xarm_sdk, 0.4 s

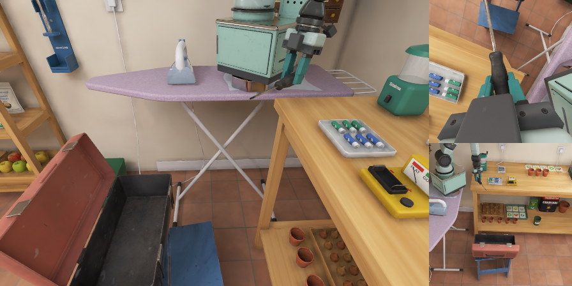R 159 230 1001, 16 -5 -99, -21 -98 1, 33. Camera 776 490 1224, -60 -55 -59, -68 74 0
arm.set_servo_cartesian([158.9, 230.4, 1001.1, 179.3, -9.6, -12.3])
arm.set_gripper_position(299)

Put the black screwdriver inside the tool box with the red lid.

arm.set_servo_cartesian([232.7, 168.2, 984.9, 176.9, -6.8, 5.3])
arm.set_gripper_position(3)
